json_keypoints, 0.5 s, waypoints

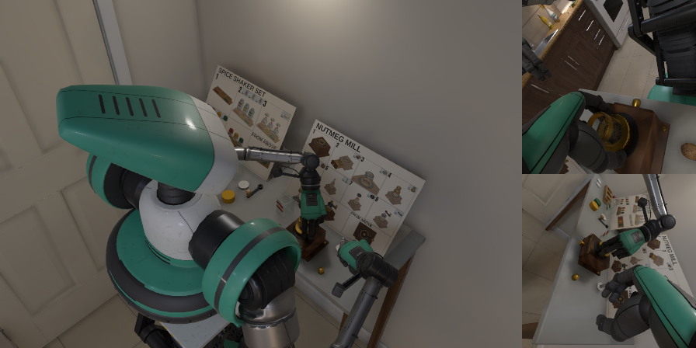R 352 -229 1034, 30 -1 -96, 32 94 9, 27, tips 15 26 124, 24 68 126, 6 68 125, -10 40 66, -21 39 60. L 422 -9 955, 2 0 -100, 68 74 1, 53, tips 16 -11 124, 24 -80 125, 6 -78 125, -10 -42 56, -22 -42 51. Base. Camera -301 -533 2051, 51 51 -70, 70 -71 -1
{"right": {"points": [316.5, -228.0, 1148.7, 344.4, -251.5, 1032.0, 359.5, -207.2, 1036.2], "thumb": [15.4, 26.0, 124.0], "index": [23.5, 67.9, 125.5], "middle": [6.4, 68.0, 125.5], "ring": [-9.8, 40.2, 66.0], "little": [-21.5, 39.0, 59.9]}, "left": {"points": [420.2, -9.3, 1075.3, 447.0, 17.3, 955.7, 397.8, -36.2, 954.9], "thumb": [16.4, -11.3, 124.4], "index": [24.2, -79.9, 125.1], "middle": [5.9, -78.0, 124.6], "ring": [-10.4, -42.3, 55.9], "little": [-21.8, -41.7, 51.2]}, "base": [0.0, 0.0, 0.000]}

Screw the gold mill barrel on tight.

{"right": {"points": [317.3, -228.6, 1148.4, 345.1, -252.0, 1031.6, 360.3, -207.5, 1035.8], "index": [23.5, 68.0, 125.5], "middle": [6.3, 68.2, 125.5], "ring": [-9.8, 40.3, 66.1], "little": [-21.1, 39.8, 59.5]}, "left": {"points": [419.7, -11.4, 1074.0, 449.5, -3.0, 954.5, 393.7, -18.5, 953.5], "thumb": [15.4, -34.4, 121.0], "index": [22.7, -67.1, 124.3], "middle": [5.9, -67.6, 123.1], "ring": [-10.4, -43.3, 55.9], "little": [-21.3, -41.7, 51.2]}, "base": [0.1, 0.0, 0.000]}
